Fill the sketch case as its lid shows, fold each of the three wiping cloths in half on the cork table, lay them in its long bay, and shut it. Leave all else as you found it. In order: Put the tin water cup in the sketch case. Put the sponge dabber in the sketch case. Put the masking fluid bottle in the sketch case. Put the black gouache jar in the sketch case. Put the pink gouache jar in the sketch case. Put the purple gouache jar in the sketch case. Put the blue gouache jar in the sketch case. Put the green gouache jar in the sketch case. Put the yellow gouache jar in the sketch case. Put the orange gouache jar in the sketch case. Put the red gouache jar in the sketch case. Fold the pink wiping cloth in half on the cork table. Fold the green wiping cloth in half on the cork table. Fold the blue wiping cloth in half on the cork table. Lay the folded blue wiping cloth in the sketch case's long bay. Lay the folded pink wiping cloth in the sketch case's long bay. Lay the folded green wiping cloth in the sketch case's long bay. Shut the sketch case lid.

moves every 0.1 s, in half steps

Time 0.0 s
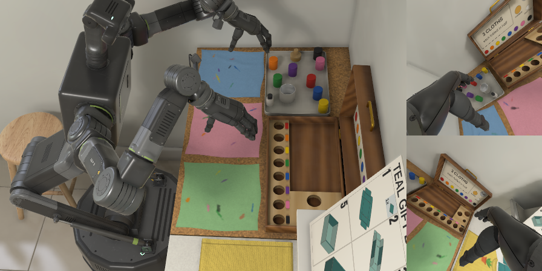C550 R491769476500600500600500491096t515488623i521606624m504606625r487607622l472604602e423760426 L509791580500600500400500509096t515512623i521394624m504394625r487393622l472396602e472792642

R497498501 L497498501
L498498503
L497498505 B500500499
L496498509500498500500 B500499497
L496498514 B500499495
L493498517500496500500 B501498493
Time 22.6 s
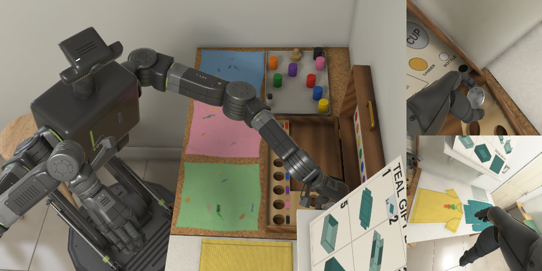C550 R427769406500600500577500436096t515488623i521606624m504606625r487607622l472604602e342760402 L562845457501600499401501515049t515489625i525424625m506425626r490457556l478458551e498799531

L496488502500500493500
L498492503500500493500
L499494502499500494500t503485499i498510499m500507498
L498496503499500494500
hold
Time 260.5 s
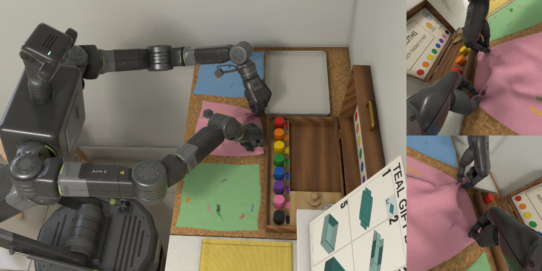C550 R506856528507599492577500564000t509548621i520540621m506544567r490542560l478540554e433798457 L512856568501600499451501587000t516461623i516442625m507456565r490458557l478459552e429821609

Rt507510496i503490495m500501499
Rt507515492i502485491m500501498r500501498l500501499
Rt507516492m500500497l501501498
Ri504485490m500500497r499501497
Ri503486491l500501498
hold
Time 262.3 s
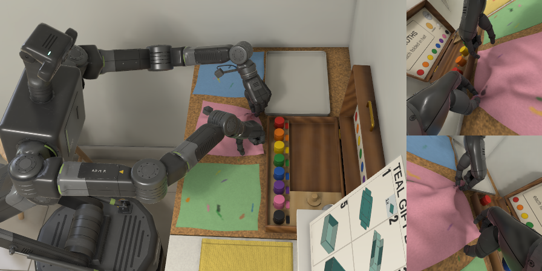C550 R506853528507599492577500564038t515510625i515583625m506544574r490540566l478539559e434796457 L512856568501600499451501587000t516461623i516442625m507456565r490458557l478459552e429821609

hold
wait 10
R498498503500502500500
R501500510500504500500
R503502514500504500500
R503504514500506500500
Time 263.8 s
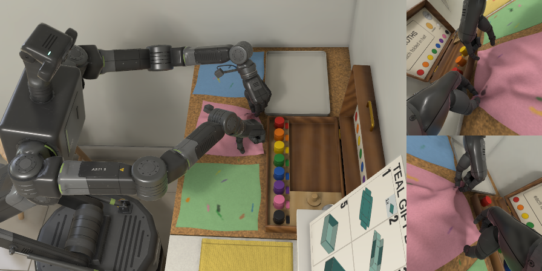C550 R507853530507599491578500562039t515510624i515583625m506544574r490540566l478539559e434796459 L512856568501600499451501587000t516461623i516442625m507456565r490458557l478459552e429821609

R500504507
R498504503
R499502497500500500500
hold
R498498499
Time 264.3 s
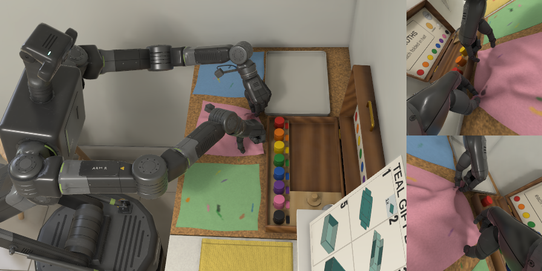C550 R507855531506599491579501561039t515510624i515583625m506544574r490540566l478539559e434796461 L512856568501600499451501587000t516461623i516442625m507456565r490458557l478459552e429821609

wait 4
R498500499
R498504499
R498506499
R498506496
R498504496
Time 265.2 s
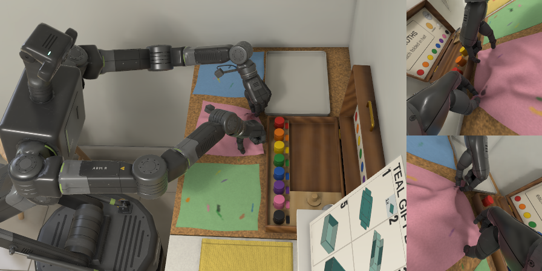C550 R507856531506599491579500561039t515510624i515583625m506544574r490540566l478539559e434797461 L512856568501600499451501587000t516461623i516442625m507456565r490458557l478459552e429821609

R498506496
Ri499500500
hold
Rt500501501
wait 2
Rt500504500i500495500
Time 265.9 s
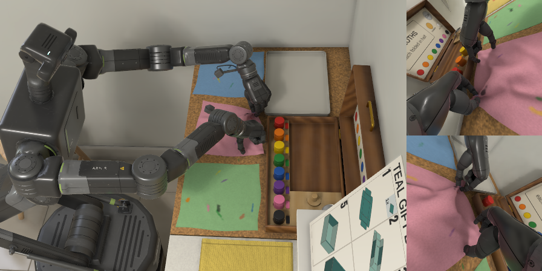C550 R507856531506599491579500561038t515510625i515583625m506544574r490540566l478539559e434797461 L512856568501600499451501587000t516461623i516442625m507456565r490458557l478459552e429821608

hold
Ri500495500
R499504497t500504500i500495500
Ri501495500
Ri501495500
R498504496i501495500
hold
Ri500495500
Rt500500499i500495500
hold
Ri501495500
Ri501494500
Rt500500501
